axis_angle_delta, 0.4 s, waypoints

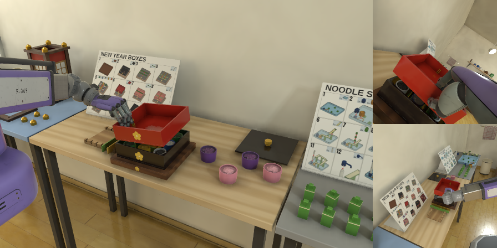R 610 53 124, 15 -43 -89, 16 -88 45, 3, tips 15 39 122, 21 61 122, 4 54 122, -13 53 118, -28 56 107. Base. Camera -168 -598 619, 79 42 -45, 47 -88 0

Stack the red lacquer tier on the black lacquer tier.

position: 0.0 0.0 -0.4; rotation: 0.34 0.69 0.64 1.1; gripper: 0.0; thumb: 0.1 1.8 -0.8; index: 0.0 -0.8 -0.2; middle: 0.0 -0.5 -0.2; ring: 0.0 0.0 0.0; little: 0.0 -0.2 0.0
base: 0.0 0.0 0.0
